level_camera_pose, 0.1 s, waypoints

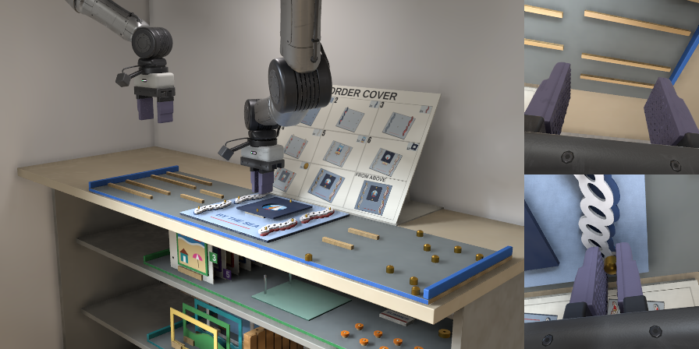R 0 378 1507, 0 100 0, -70 0 71, 12. L -257 218 1573, 0 100 0, -70 0 71, 67. Base. Camera 415, 0 22 97, 100 0 0
R500595627500600500430500571012 L436554643500600500430500571067 B500500500

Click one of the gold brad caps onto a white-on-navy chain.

R500595627500600500430500571023
